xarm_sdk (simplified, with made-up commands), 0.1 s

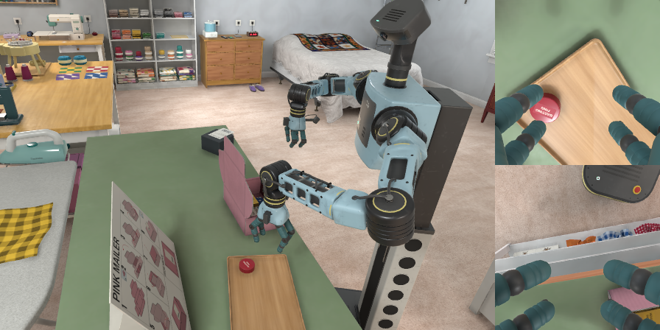R 327 -198 1029, 0 0 -100, -26 96 0, 37, tips 18 -27 111, 19 27 111, -19 26 111, -19 -26 111. L 378 309 965, -1 -1 -100, -92 40 1, 59, tips 19 38 131, 19 -37 131, -19 -38 131, -19 38 131. Base. Camera 369 1104 1655, 10 -87 -49, -99 -13 4
right.set_servo_cartesian([327.0, -197.9, 1029.3, 179.9, 0.0, -164.7])
right.set_gripper_position(282)
right.move_thumb(18.5, -26.6, 110.9)
right.move_index(18.6, 26.6, 110.9)
right.move_middle(-18.6, 26.4, 110.7)
right.move_ring(-18.6, -26.4, 110.7)
left.set_servo_cartesian([377.8, 309.2, 964.7, 179.7, -0.5, -113.5])
left.set_gripper_position(446)
left.move_thumb(18.6, 37.6, 130.8)
left.move_index(18.6, -37.2, 130.9)
left.move_middle(-18.6, -37.5, 131.0)
left.move_ring(-18.6, 37.6, 131.0)
base.move(0.0, 0.0, 0.0)

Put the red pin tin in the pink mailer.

right.set_servo_cartesian([326.9, -198.0, 1029.2, 179.9, 0.0, -164.7])
right.move_thumb(18.5, -27.1, 111.3)
right.move_index(18.6, 26.9, 111.0)
right.move_middle(-18.6, 26.4, 110.2)
right.move_ring(-18.6, -26.4, 110.6)
left.set_servo_cartesian([436.2, 321.0, 949.3, 179.8, -0.1, -106.3])
left.set_gripper_position(449)
left.move_thumb(18.6, 38.2, 130.8)
left.move_index(18.6, -37.3, 130.9)
left.move_ring(-18.6, 37.3, 130.9)
